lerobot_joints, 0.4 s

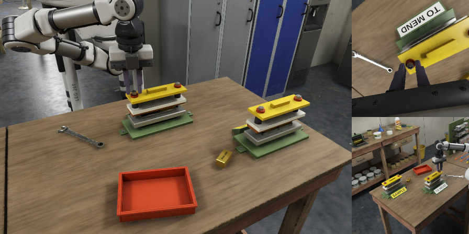R joints 71 116 -63 111 -56 103 -113, 619 -41 1001, 1 -1 -100, 29 96 -1, 22. Torso joints 470. Base. Camera 1266 -254 1343, -74 40 -55, 47 88 1
{"j1.pos": 70.6, "j2.pos": 116.1, "j3.pos": -63.1, "j4.pos": 110.8, "j5.pos": -56.0, "j6.pos": 103.0, "j7.pos": -112.8, "grip.pos": 20, "t1.pos": 470.3, "forward.pos": 0.0, "left.pos": 0.0, "turn_left.pos": 0.0}

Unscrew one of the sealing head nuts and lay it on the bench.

{"j1.pos": 70.6, "j2.pos": 116.0, "j3.pos": -63.0, "j4.pos": 110.7, "j5.pos": -56.1, "j6.pos": 103.1, "j7.pos": -113.2, "grip.pos": 8, "t1.pos": 470.3, "forward.pos": 0.0, "left.pos": 0.0, "turn_left.pos": 0.0}
